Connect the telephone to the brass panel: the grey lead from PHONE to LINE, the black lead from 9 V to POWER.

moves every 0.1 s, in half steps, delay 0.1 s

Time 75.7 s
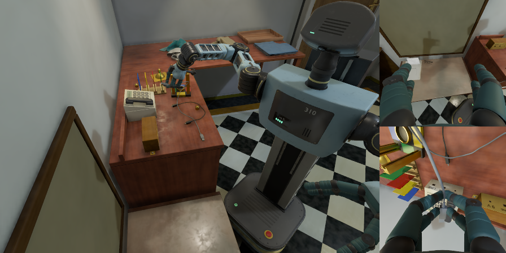C542 R472636488452585522521536409000t518498630i519508631m481513630r481488630e563606513 L572607300417556499495494600112t519566631i519434631m481434631r481566631e666635298

R444600566491502472500
R456598569481502453500
R468592569476502443500e412502487
R480580563474502443500e411506481
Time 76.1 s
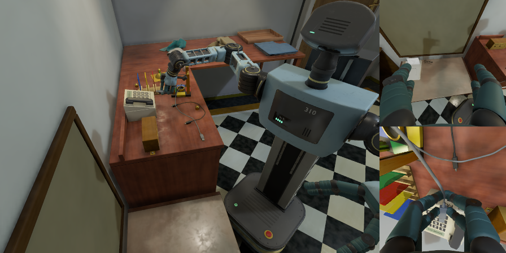C542 R463653498467593518525527407000t518498630i519508631m481513630r481488630e556606513 L572607300417556499495494600112t519566631i519434631m481434631r481566631e666635298

R486568556475502449500
R493552544481502461500
R495538532487502474500
R497524520492500486500
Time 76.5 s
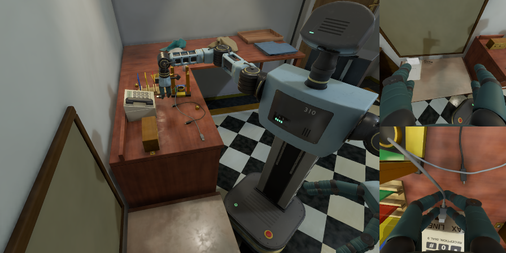C542 R461664507494600505529507405000t518498630i519508631m481513630r481488630e542607510 L572607300417556499495494600112t519566631i519434631m481434631r481566631e666635298

R498514512496500494500
hold
hold
hold
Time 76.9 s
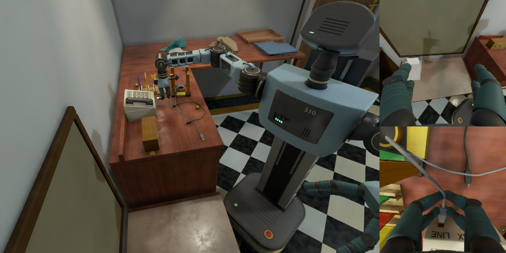C542 R461667509498600502529503404000t518498630i519508631m481513630r481488630e538607508 L572607300417556499495494600112t519566631i519434631m481434631r481566631e666635298

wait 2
R492496498
R482496495500500498500
R474496495
R472498495
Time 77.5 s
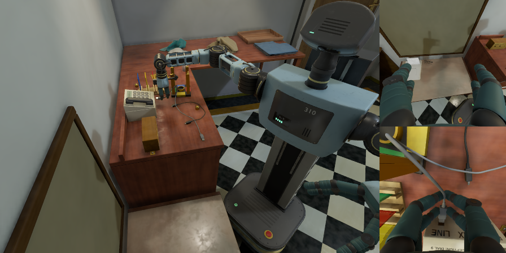C542 R459667508499600503529503404000t518498630i519508631m481513630r481488630e536607508 L572607300417556499495494600112t519566631i519434631m481434631r481566631e666635298

R474498493
R474498491500498502500
R472498489
R470498489500498502500
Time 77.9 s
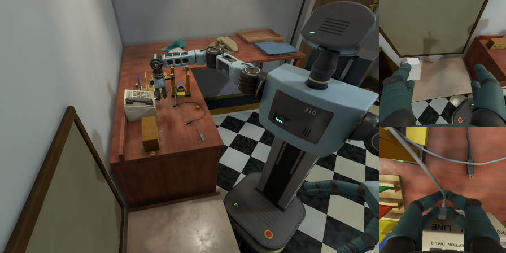C542 R455666508500600503529503404000t518498630i519508631m481513630r481488630e532607505 L572607301417556499495494600112t519566631i519434631m481434631r481566631e666635298

R476498491
R484498492
R494498496
R502498498
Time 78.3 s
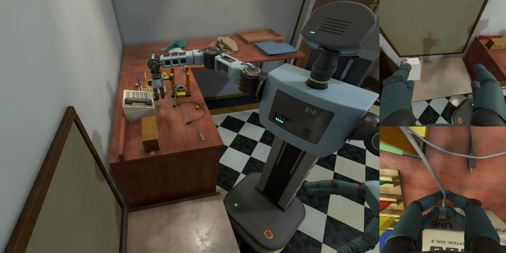C542 R452667507500600503530502405000t518498630i519508631m481513630r481488630e528607503 L572607301417556499495494600112t519566631i519434631m481434631r481566631e666635298

R504498500
R504498500
hold
hold
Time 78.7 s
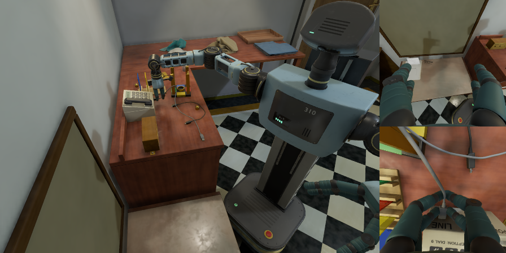C542 R453667507499600503530503405000t518498630i519508631m481513630r481488630e529607504 L572607300417556499495494600112t519566631i519434631m481434631r481566631e666635298

hold
R498498498
R496498498t500525482i500461469m500461472r500538472
Rt500516489i500471480m500470482r500529482
R500498500t500496498i500494495m500490495r500508495
Rt500481501i500512500m500507500r500492500
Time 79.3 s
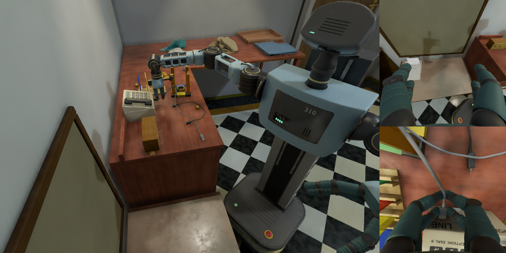C542 R453667507499600503530503405000t518498630i519508631m481514630r481488630e529607504 L572607300417556499495494600112t519566631i519434631m481434631r481566631e666635298

Rt500488502i500508501m500501501r500498501
R502490500t500483502i500520502m500511501r500488502
R504480498i500513501r500490501
R510460490502496504500i500509500m500507500r500492500
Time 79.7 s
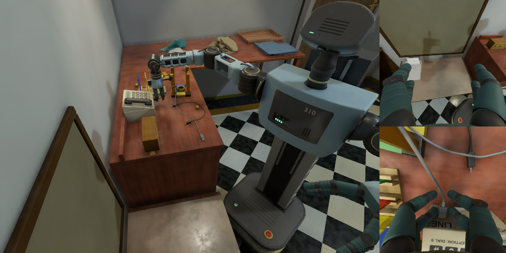C542 R452666507499600503530503405023t518480631i519520631m481520631r481480631e529607504 L572607300417556499495494600112t519566631i519434631m481434631r481566631e666635298

R517442476504490508500i500502500r500497500
R527430453509482518500e553500528
R536428431517472531500e571502532
R545438409525464545500e591506537
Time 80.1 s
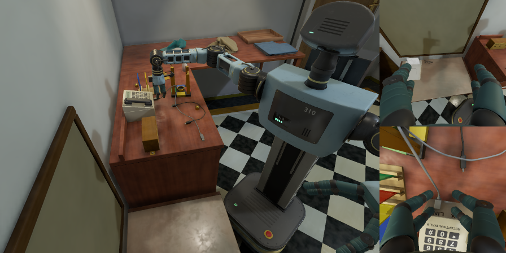C542 R455657502493600506536508407033t518475631i519524631m481524631r481475631e533606506 L572607300417556499495494600112t519566631i519434631m481434631r481566631e666635298

R549452395529456551500e595506533
R553466384529450551500e587504525
R556474376527446543500e568502516
R556480372521442529500e540498507
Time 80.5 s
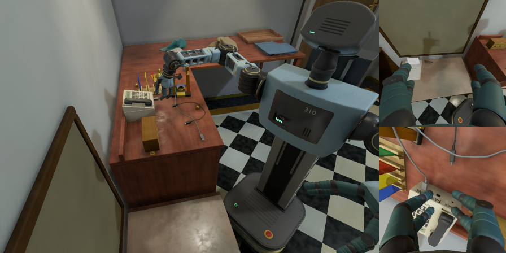C542 R462649486464592516551534421033t518475631i519524631m481524631r481475631e548607511 L572607300417556499495494600112t519566631i519434631m481434631r481566631e666635298

R556486370518438513500e514494502
R556490370516436500500e488494498
R556496368514434490500e464496493
R554500370512432484500e446498486
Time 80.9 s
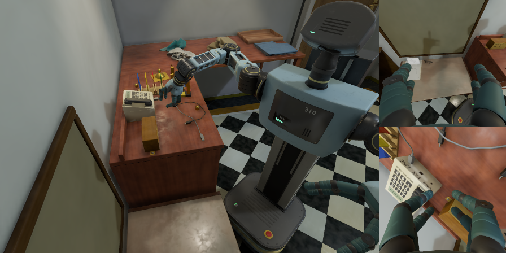C542 R470647465451586511570547446033t518475631i519524631m481524631r481475631e552606512 L572607300417556499495494600112t519566631i519434631m481434631r481566631e666635298

R554504370511432478500
R552508369511432474500
R552514369509432474500
R552520369509434472500
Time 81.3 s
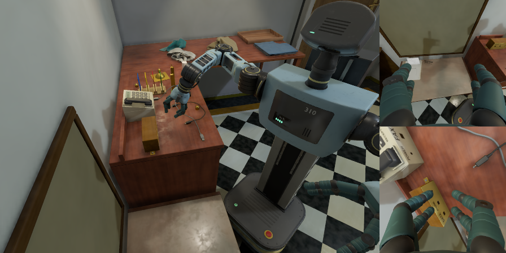C542 R479648444459591501589541479033t518475631i519524631m481524631r481475631e542605510 L572607300417556499495494600112t519566631i519434631m481434631r481566631e666635298

R552528371507436472500
R552536373507440470500
R548544379507446468500
R543548393509454468500
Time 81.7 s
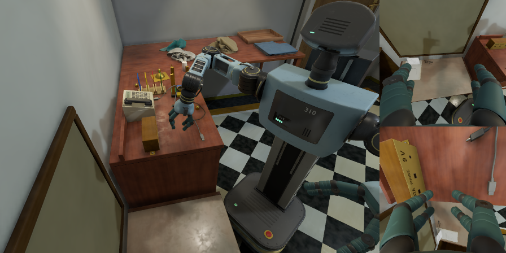C542 R487652423474596494596527513033t518475631i519524631m481524631r481475631e525605501 L572607300417556499495494600112t519566631i519434631m481434631r481566631e666635298

R535550413509464472500
R526542441507474480500
R517532464
R510518484
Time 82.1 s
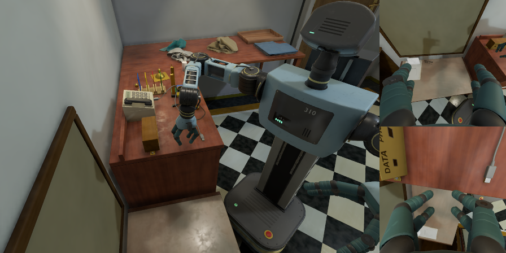C542 R493660410489599496594512533033t518475631i519524631m481524631r481475631e511607489 L572607300417556499495494600112t519566631i519434631m481434631r481566631e666635298

hold
hold
hold
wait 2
B499500499
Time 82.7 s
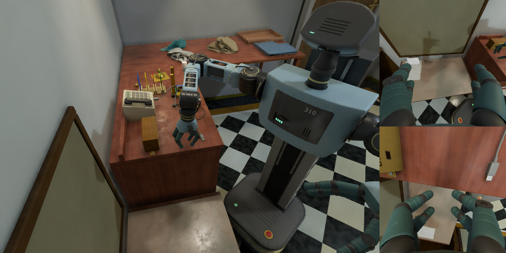C542 R494662408490599495593511534033t518475631i519524631m481524631r481475631e510608487 L572607300417556499495494600112t519566631i519434631m481434631r481566631e666635298

B490501490
B476503476
R506496504 B462505462
B455506456
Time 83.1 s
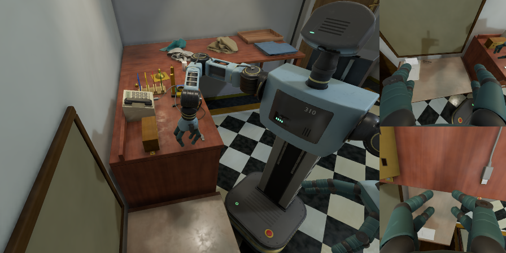C542 R496662414491600496594510531033t518475631i519524631m481524631r481475631e516608493 L571607303417556502498494600112t519566631i519434631m481434631r481566631e666635299

B459506460
B472504473
B489502489
hold
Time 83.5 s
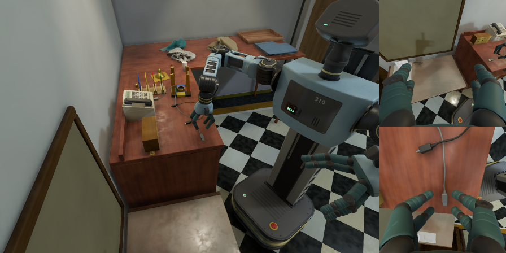C542 R513661438489599496597511520033t518475631i519524631m481524631r481475631e539608512 L576606320417555510509495599112t519566631i519434631m481434631r481566631e667635303

hold
hold
hold
hold
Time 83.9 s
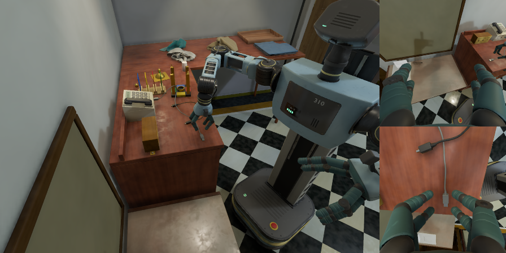C542 R512662436490599497597510520033t518475631i519524631m481524631r481475631e539608512 L573607318418556511509494599112t519566631i519434631m481434631r481566631e667635303

hold
hold
hold
hold
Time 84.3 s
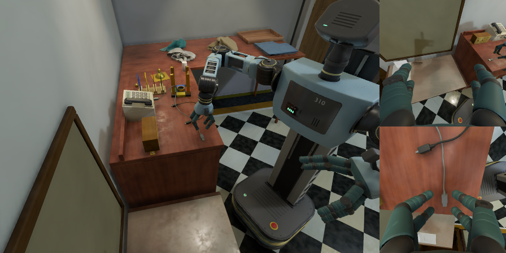C542 R512662437490599497597511520033t518475631i519524631m481524631r481475631e540608512 L574607319418556511509494599112t519566631i519434631m481434631r481566631e667635303

hold
R500514500502498496500
R498532500502498490500t500501500i500499500m500499500r500502500
R496556500504496484500t500505498i500493498m500493498r500508498
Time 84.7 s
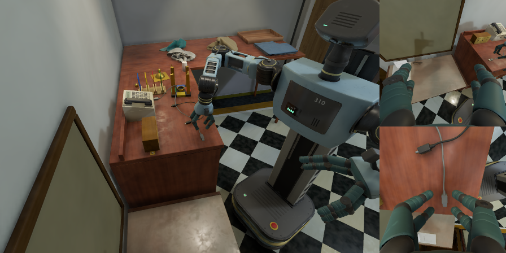C542 R512662437490599497597510520033t518475631i519524631m481524631r481475631e539608512 L574607319418556511509494599112t519566631i519434631m481434631r481566631e667635303

R498570500505496482500t500505500i500495500m500495500r500505500
R500564502504496486500t500505500i500496500m500495500r500505500
R500548502t500503501i500497501m500497501r500504501
Rt500505500i500496500m500496500r500505500
